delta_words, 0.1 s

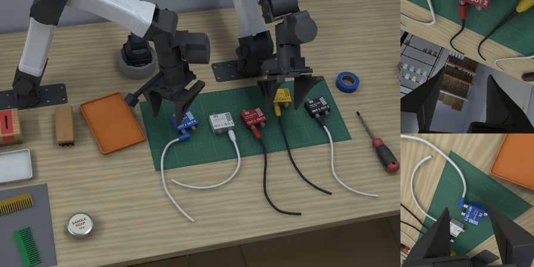R 15 1288 991, 17 97 -18, -80 24 55, 67. L 296 1258 1020, 11 63 -77, 94 20 29, 75. Camera 1374, 6 80 59, 100 -8 0

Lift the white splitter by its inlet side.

R right 51 down 11 away 20 tipnear 3 ccw 17 tipleft 8
